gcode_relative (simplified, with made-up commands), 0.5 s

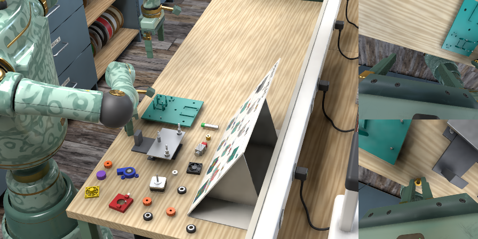R 341 30 13, 0 0 -100, 39 -92 0, 17. L 432 317 151, 1 0 -100, -29 -96 0, 110. Base. Camera 563 -1274 1055, -3 79 -61, 100 -1 -6

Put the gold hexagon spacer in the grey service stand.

T1 G91 G1 X11.7 Y-9.5 Z56.2 A0.1 B-0.1 C-3.0 S11.0
